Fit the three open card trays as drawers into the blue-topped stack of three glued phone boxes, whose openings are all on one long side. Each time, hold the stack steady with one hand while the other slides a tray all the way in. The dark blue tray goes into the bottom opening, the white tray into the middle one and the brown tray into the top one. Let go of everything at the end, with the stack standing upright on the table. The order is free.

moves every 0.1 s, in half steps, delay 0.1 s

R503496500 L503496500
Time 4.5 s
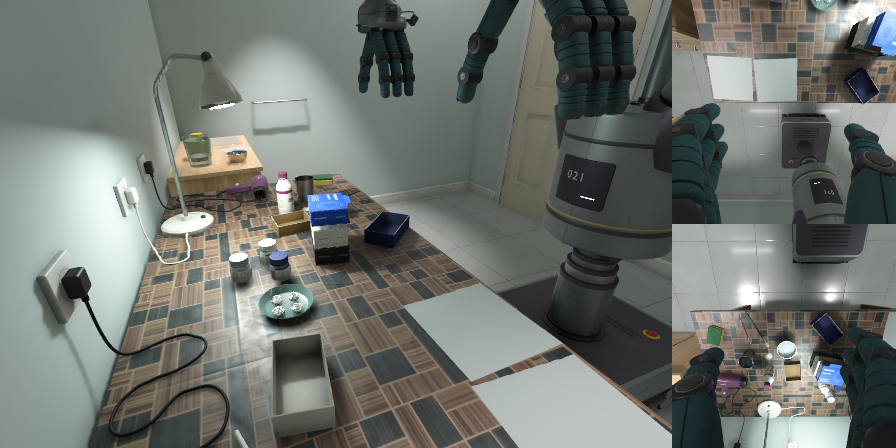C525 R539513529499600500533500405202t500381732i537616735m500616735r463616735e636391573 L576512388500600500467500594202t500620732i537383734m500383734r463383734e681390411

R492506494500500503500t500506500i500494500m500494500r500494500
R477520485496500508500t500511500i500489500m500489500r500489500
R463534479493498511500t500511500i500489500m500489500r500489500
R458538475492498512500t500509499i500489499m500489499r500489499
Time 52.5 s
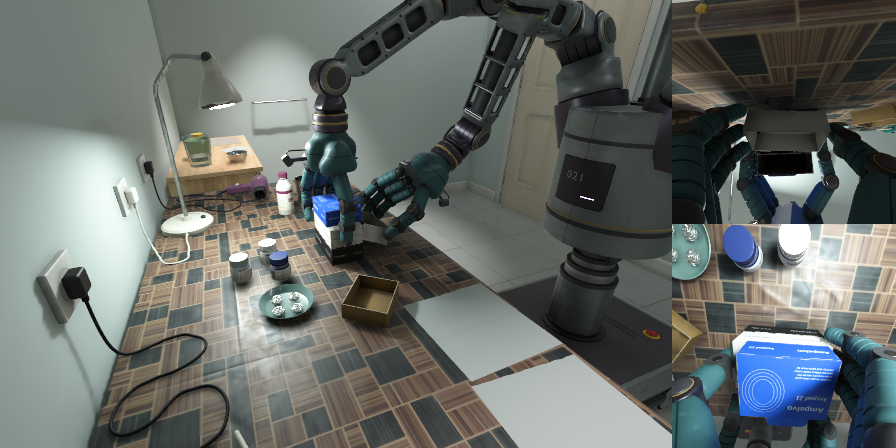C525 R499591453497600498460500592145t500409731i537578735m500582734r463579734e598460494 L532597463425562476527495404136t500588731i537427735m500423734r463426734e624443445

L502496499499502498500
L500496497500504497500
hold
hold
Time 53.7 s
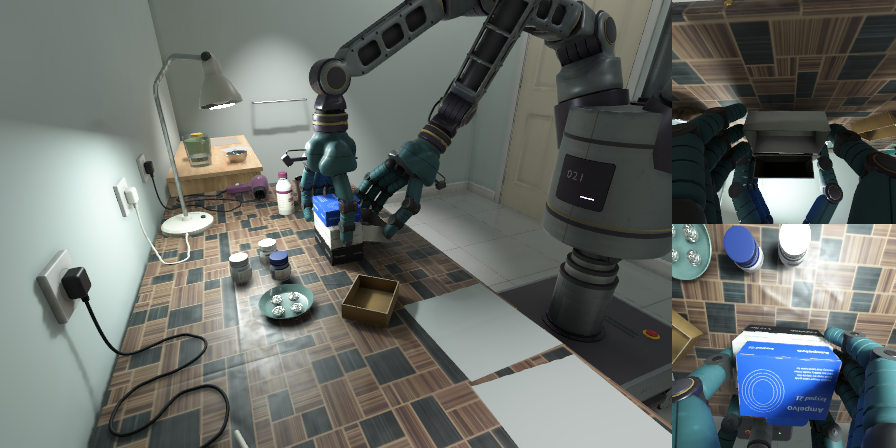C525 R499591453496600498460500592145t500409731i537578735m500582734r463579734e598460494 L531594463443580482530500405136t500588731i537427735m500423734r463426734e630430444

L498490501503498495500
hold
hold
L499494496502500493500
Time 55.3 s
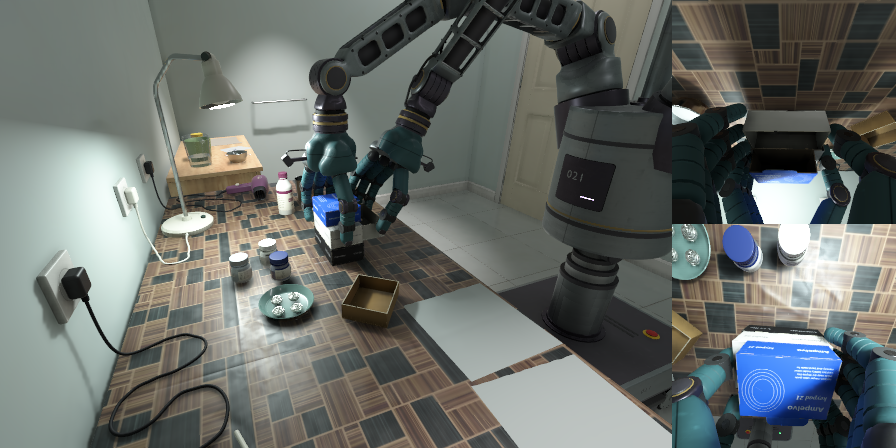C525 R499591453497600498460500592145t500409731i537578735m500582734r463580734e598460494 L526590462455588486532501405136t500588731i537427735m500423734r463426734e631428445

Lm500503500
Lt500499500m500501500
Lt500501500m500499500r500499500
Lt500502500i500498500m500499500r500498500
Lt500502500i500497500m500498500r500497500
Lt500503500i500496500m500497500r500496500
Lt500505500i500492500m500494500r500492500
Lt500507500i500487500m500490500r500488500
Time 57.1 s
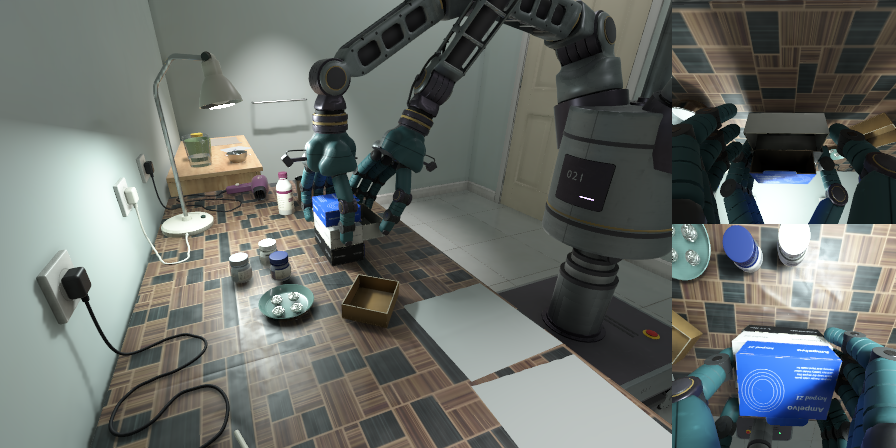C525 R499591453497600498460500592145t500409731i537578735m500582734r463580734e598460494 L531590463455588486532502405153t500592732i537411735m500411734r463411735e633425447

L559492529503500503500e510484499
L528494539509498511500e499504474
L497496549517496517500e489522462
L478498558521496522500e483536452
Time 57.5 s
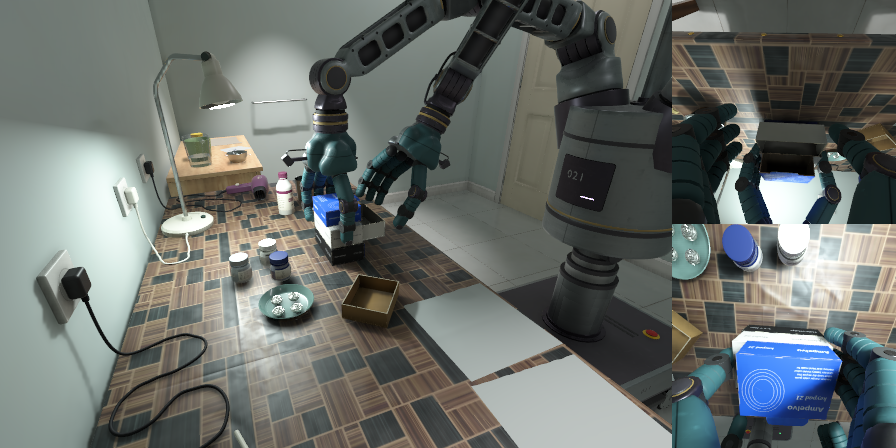C525 R500591453497600498460500592145t500409731i537578735m500582734r463580734e598460494 L536589472448585491533510406153t500592732i537411735m500411734r463411735e634423444

L475498563524498525500e478550440
L475496558521498524500e478556437
L479492547518500521500e482552445
L488492529e488538461
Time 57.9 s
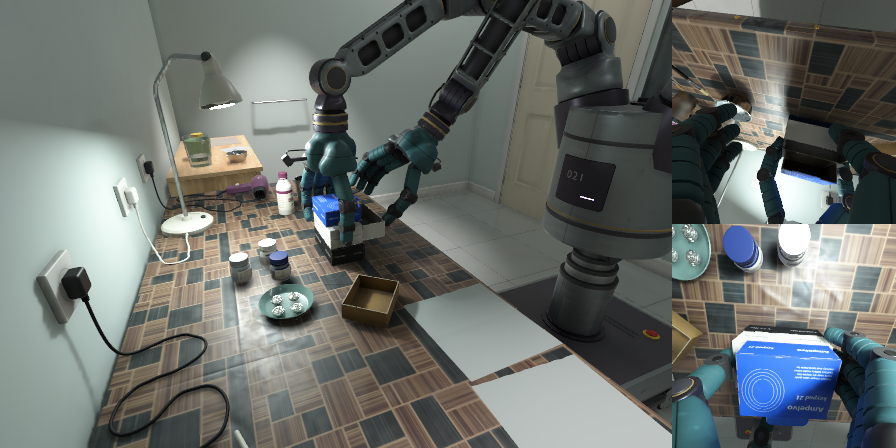C525 R499591453496600498460500592145t500409731i537578735m500582734r463580734e598460494 L531588483436577500533527410153t500592732i537411735m500411734r463411735e631432435

L496494511507502505500e492522475
L500496500
hold
hold
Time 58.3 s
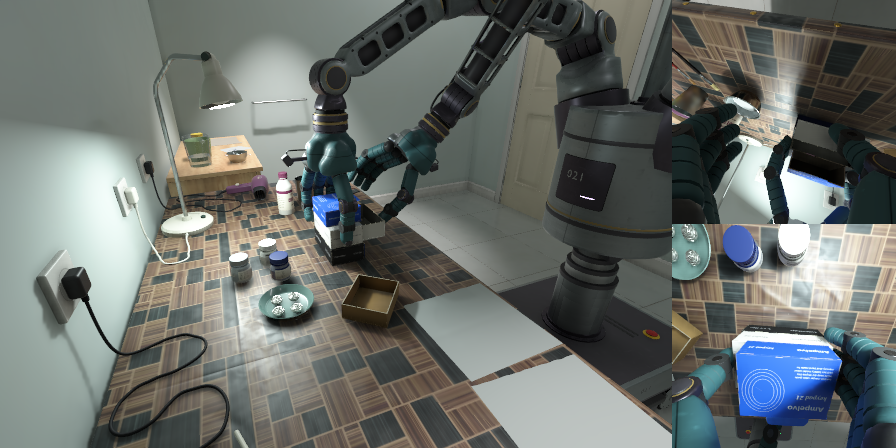C525 R500591453496600498460500592145t500409731i537578735m500582734r463580734e598460494 L530588485435576502532530410153t500592732i537411735m500411734r463411735e630433432

L493494495
L482490491
L478490490
L482492491
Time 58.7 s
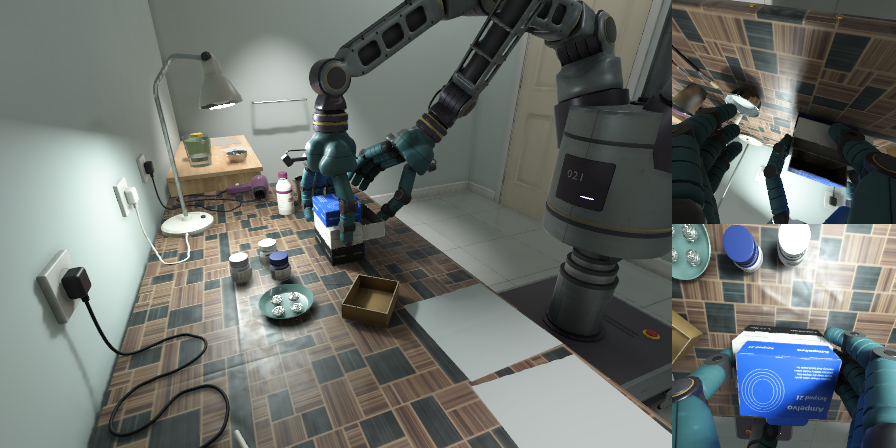C525 R499591453496600498460500592145t500409731i537578735m500582734r463580734e598460494 L527587484435576502532530410153t500592732i537411735m500411734r463411735e630433432

L484494493
L482494491
Rr500499500 L488494495
Rt500504501i500499500 Lt500498500
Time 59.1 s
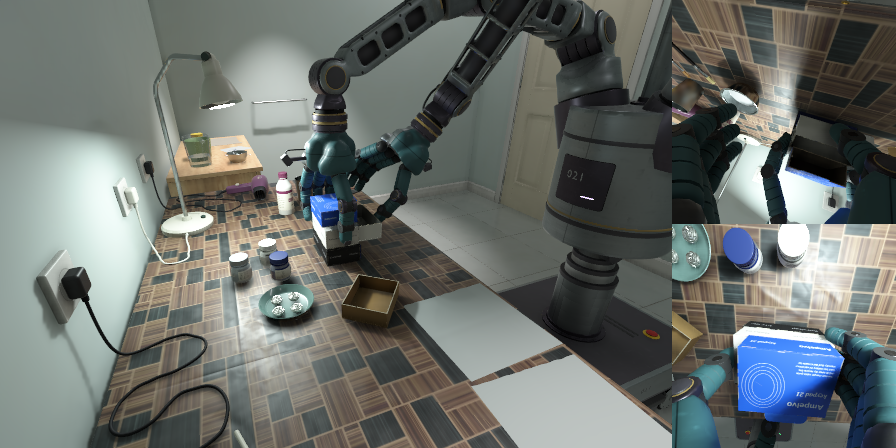C525 R499591453496600498460500592146t500409731i537579735m500583734r463579734e598460494 L524587482435576502533531411155t500594732i537411735m500411734r463411735e630433432

Rt500505501i500497500 Lt500497500
Rt500506501i500496500 L497494500498504504500
Rt500507501m500494500 L497494500t500496501
Rt500508501i500495500r500498500 Lt500495501
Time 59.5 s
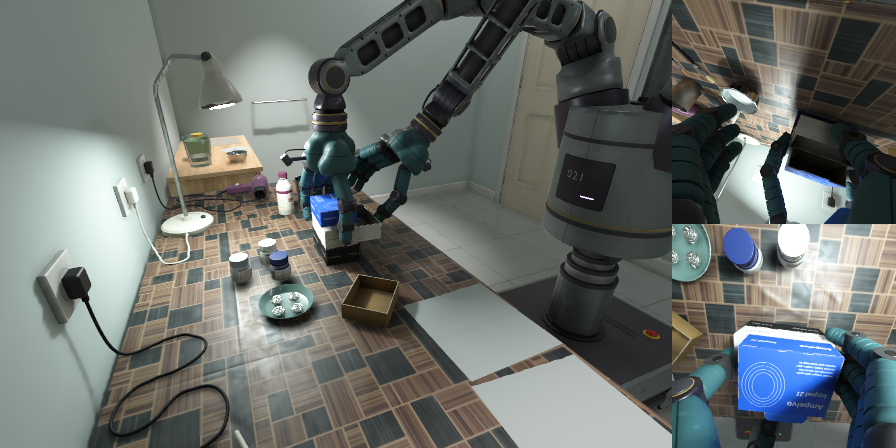C525 R499591453496600498460500592145t500409731i537579734m500583734r463579734e598460494 L524587482435576502534531411155t500594731i537411735m500411734r463411735e630434432

Rt500506501i500496500m500495500
Rt500502500i500499500m500498500r500499500 L500494500t500495501
Rt500499500i500501500m500500501r500501500 L504494502
Rt500498500i500502500m500501500 L510496502
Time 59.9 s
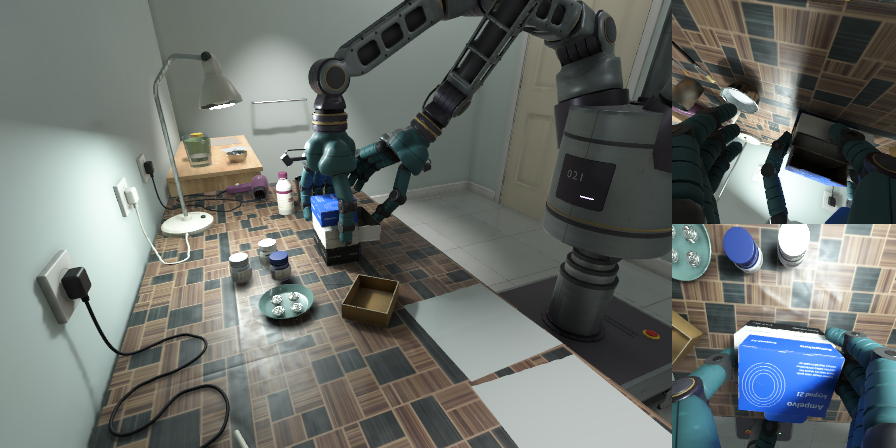C525 R499591453496600498460501592147t500409731i537579734m500584734r463580734e598460494 L524587483435576502533531411152t500592732i537411735m500411734r463411735e630434432

Rt500497500i500503500m500502500r500502500 L510496502
Rt500497500i500503500m500502500r500503500 L508496501
Rt500495500i500507500m500505500r500507500 Lt500501500
Rt500493500i500513500m500509500r500513500 Lt500502499
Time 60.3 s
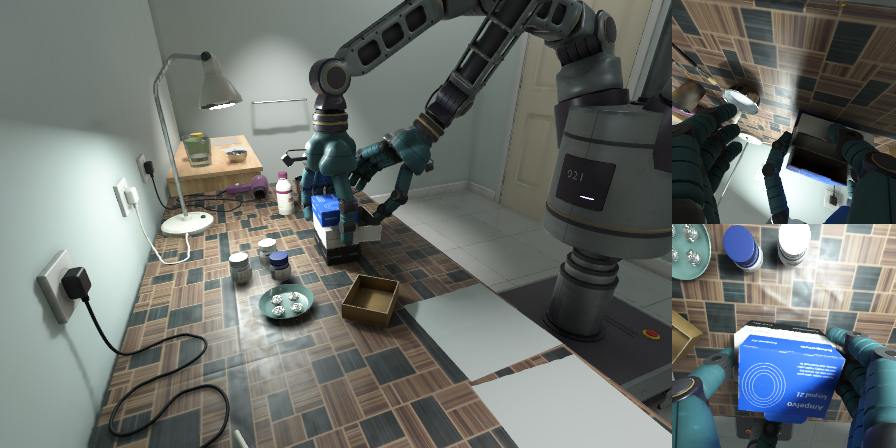C525 R500591453497600498460500592152t500406732i537583735m500587734r463583734e598460494 L526587483434575502532531410150t500590732i537411735m500411734r463411735e630434431

R500496500t500496500i500511500m500507500
R488496495498498504500t500499500r500507500
R473496489496494508500 Lt500501500
R461496485495492510500
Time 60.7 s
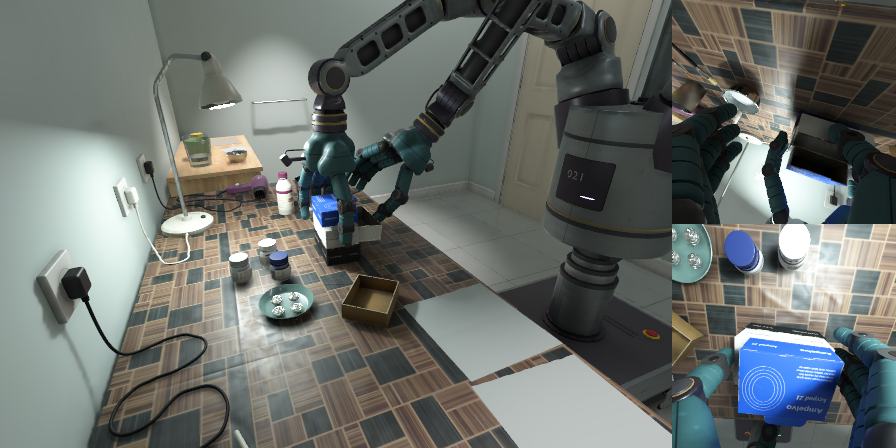C525 R496591452494600497459500591162t500403732i537594735m500593734r463594734e598461494 L526587483434575502532531410152t500592732i537411735m500411734r463411735e630434431

R459498485493490511500
R459498485493490514500
R460498484493492514500
R462494483493492514500 L503496500
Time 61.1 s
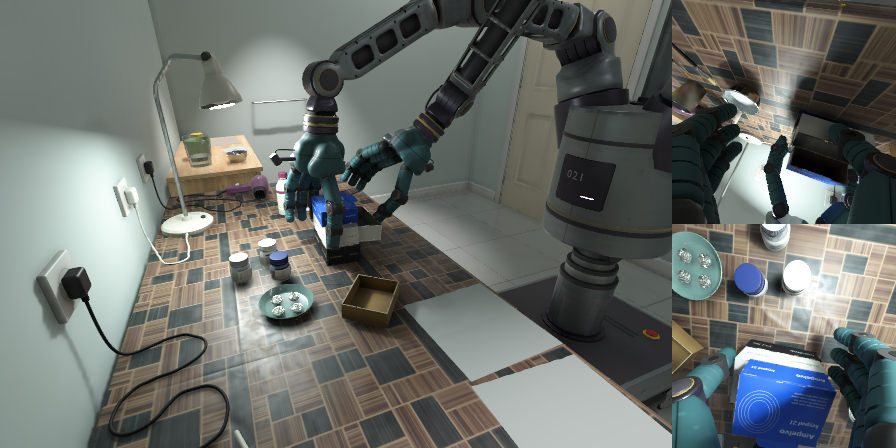C525 R487591449487599493452500588162t500403732i537594735m500593734r463594734e596467496 L525587483434575502532531410153t500592732i537411735m500411734r463411735e630434431

R464496486493492511500
R478498493495496510500
R493498498497498505500
hold
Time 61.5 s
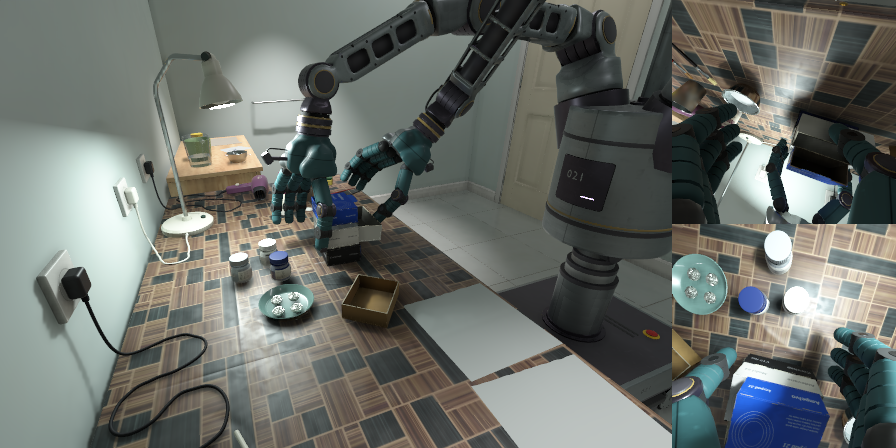C525 R481592447482598489449500586162t500403732i537594735m500593734r463594734e595469497 L525587483434575502532531410153t500592732i537411735m500411734r463411735e630434431

hold
hold
hold
hold
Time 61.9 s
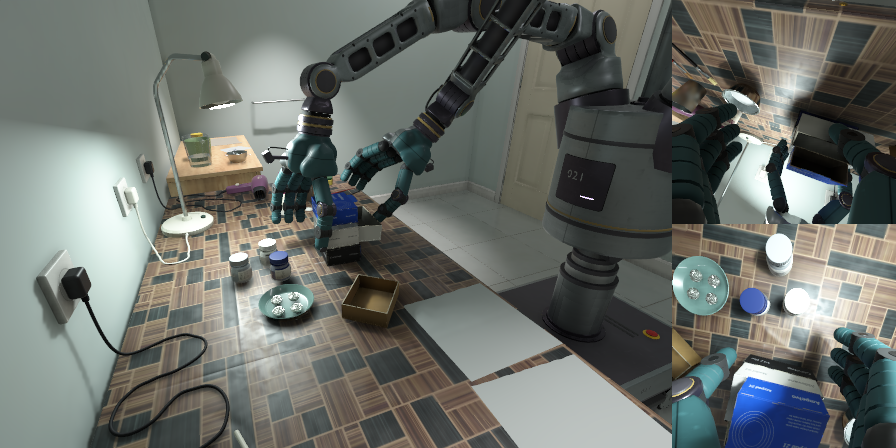C525 R481591447482598489449500586162t500403732i537594735m500593734r463594734e595468497 L525587483434575502532531410153t500592732i537411735m500411734r463411735e630434431

R504498499
hold
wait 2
Rt500506500i500498500m500497500r500497500
Rt500512500i500492500m500492500r500491500
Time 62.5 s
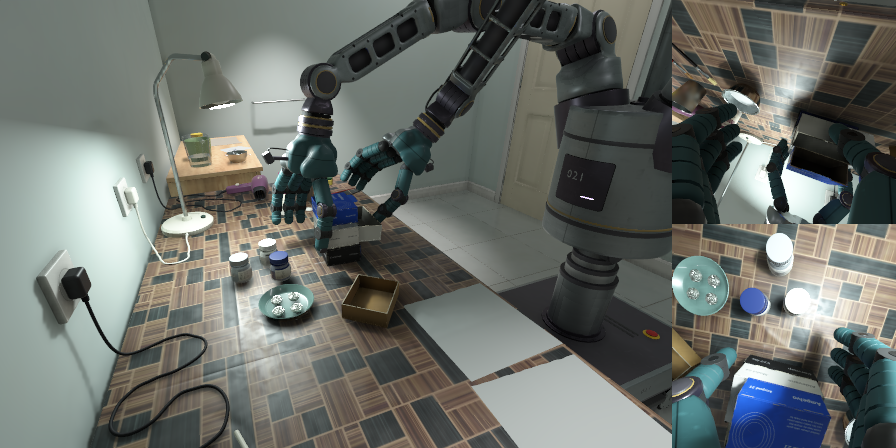C525 R481591446482598489449500586161t500404732i537593735m500593734r463593734e595468497 L525587483434575502532531410153t500592732i537411735m500411734r463411735e630434431

Rt500514500i500488500m500487500r500487500
Rt500509500i500488500m500487500r500487500
Rt500505500i500488500m500487500r500487500
Rt500503500i500488500m500487500r500487500
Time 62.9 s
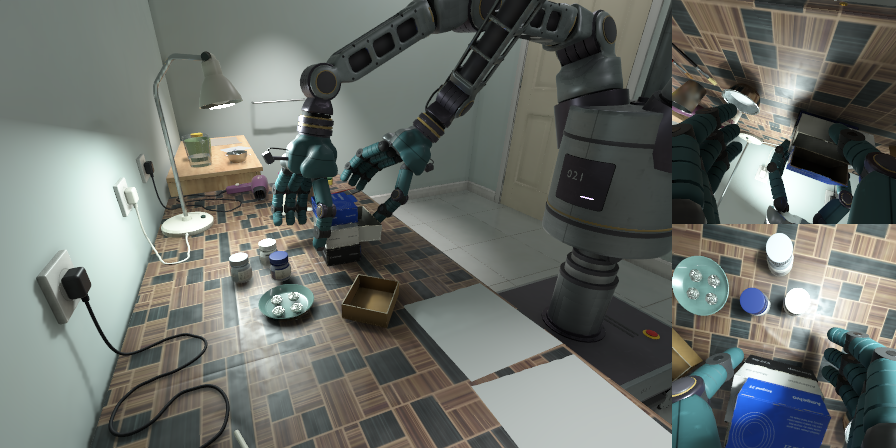C525 R481591446482598489449500586134t500416732i537580735m500578734r463578734e595468497 L525587483434575502532531410153t500592732i537411735m500411734r463411735e630434431

Rt500505500i500488500m500488500r500488500
Rt500508500i500495500m500494500r500494500
Rt500510500i500495500m500496500r500496500
Rt500510500i500497500
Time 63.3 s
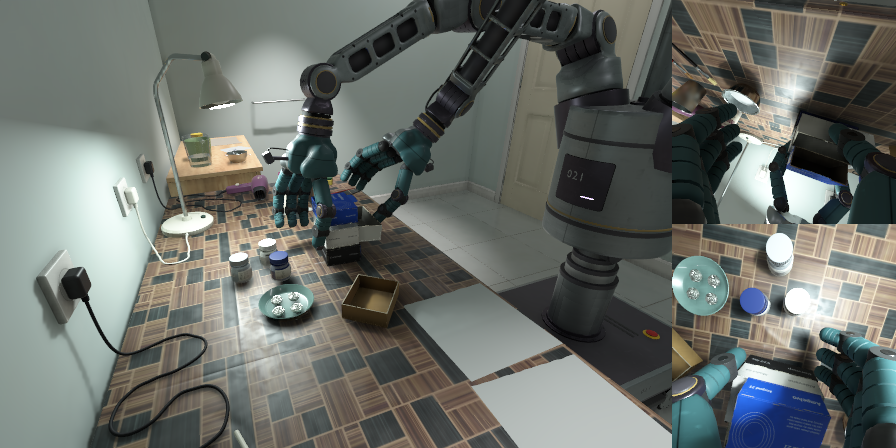C525 R481591446482598489449500586117t500423732i537570734m500568734r463568734e595468497 L525587483434575502532531410153t500592732i537411735m500411734r463411735e630434431

Rt500500501m500497500r500497500
Rt500508500i500492500m500494500r500494500
Rt500504500i500499500m500500501r500500501
Rt500508499i500497500m500497500r500497500
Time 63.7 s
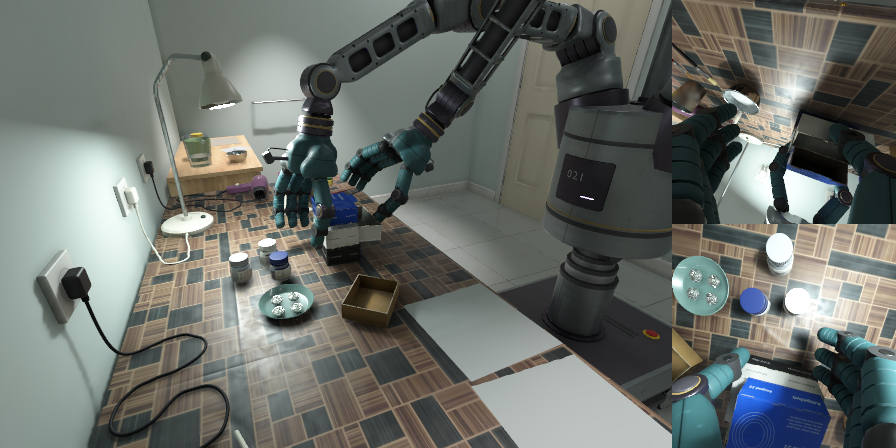C525 R481591446482598489449500586106t500429732i537564735m500564734r463564734e595468497 L525587483434575502532531410153t500592732i537411735m500411734r463411735e630434431

Rt500501500i500503500m500503500r500503500
R507494502500502500500i500502500 L496496498
R511494504 L490494498
L485492497
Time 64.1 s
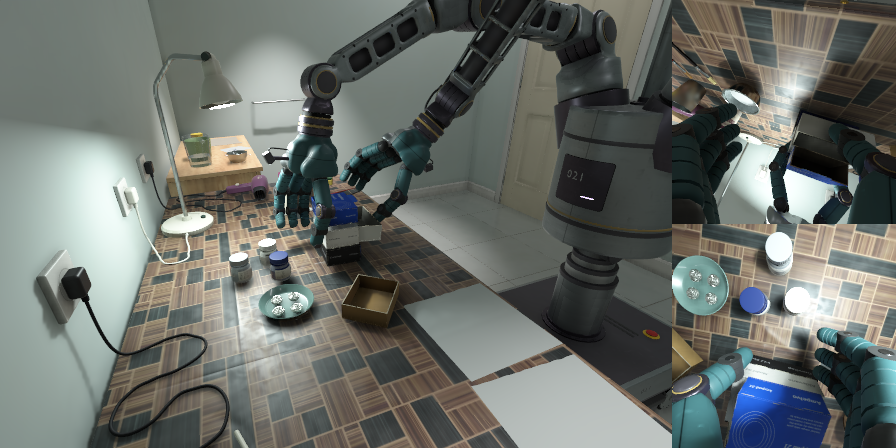C525 R482591447482598489450501586107t500431732i537566735m500566734r463566734e595467497 L524587483434575502532531410153t500592732i537411735m500411734r463411735e630434431

R508496504 L480492496
L478492493
R505498503 L475490492
L474490491
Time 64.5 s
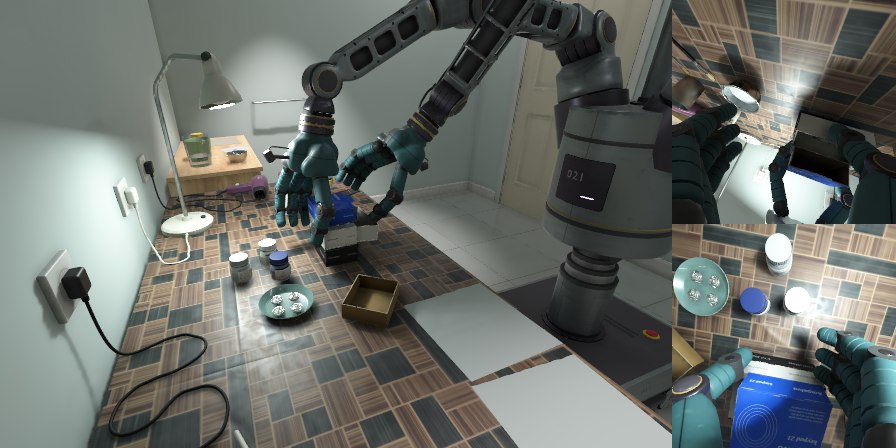C525 R482591446481598489450501587107t500431732i537566734m500567734r463567734e595467497 L521587483435576502534531411153t500593732i537411735m500411734r463411735e630434433

L474490491
L478490490
Rr500499500 Lt500497501
hold
